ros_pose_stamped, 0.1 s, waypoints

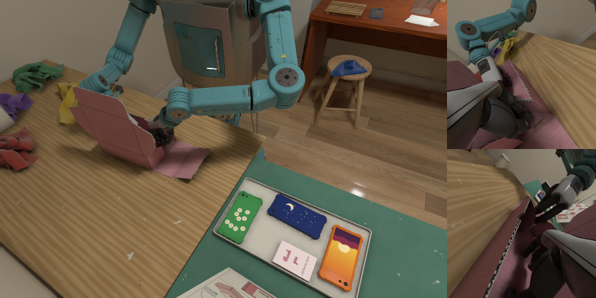R 505 -81 9, 15 -1 -99, 10 99 1, 40, tips 15 9 116, 15 84 117, 6 43 74. L 469 52 43, 0 0 -100, -9 100 0, 0, tips 15 -42 124, 22 -52 125, 4 -50 125. Base. Camera 879 546 664, -56 -36 -75, -48 87 -6
right_pose: {position: {x: 0.5046, y: -0.0813, z: 0.0093}, orientation: {x: 0.052, y: 0.996, z: 0.000, w: 0.074}}
right_gripper: {position: 0.0395}
right_thumb: {thumb_x: 0.0153, thumb_y: 0.0091, thumb_z: 0.1156}
right_index: {index_x: 0.0152, index_y: 0.0840, index_z: 0.1166}
right_middle: {middle_x: 0.0065, middle_y: 0.0432, middle_z: 0.0745}
left_pose: {position: {x: 0.4694, y: 0.0520, z: 0.0434}, orientation: {x: -0.047, y: 0.999, z: 0.002, w: 0.002}}
left_gripper: {position: 0.0000}
left_thumb: {thumb_x: 0.0148, thumb_y: -0.0422, thumb_z: 0.1236}
left_index: {index_x: 0.0216, index_y: -0.0518, index_z: 0.1253}
left_middle: {middle_x: 0.0043, middle_y: -0.0497, middle_z: 0.1248}
base: {forward: 0.0000, left: 0.0000, turn_left: 0.000}

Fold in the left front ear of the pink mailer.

right_pose: {position: {x: 0.5027, y: -0.0830, z: -0.0059}, orientation: {x: 0.051, y: 0.996, z: -0.003, w: 0.068}}
right_gripper: {position: 0.0386}
right_thumb: {thumb_x: 0.0155, thumb_y: 0.0109, thumb_z: 0.1163}
right_index: {index_x: 0.0158, index_y: 0.0852, index_z: 0.1177}
right_middle: {middle_x: 0.0066, middle_y: 0.0429, middle_z: 0.0739}
left_pose: {position: {x: 0.4635, y: 0.0334, z: 0.0427}, orientation: {x: -0.049, y: 0.999, z: 0.003, w: 0.011}}
left_thumb: {thumb_x: 0.0154, thumb_y: -0.0455, thumb_z: 0.1229}
left_index: {index_x: 0.0206, index_y: -0.0497, index_z: 0.1250}
left_middle: {middle_x: 0.0043, middle_y: -0.0487, middle_z: 0.1252}
base: {forward: 0.0000, left: 0.0001, turn_left: 0.000}
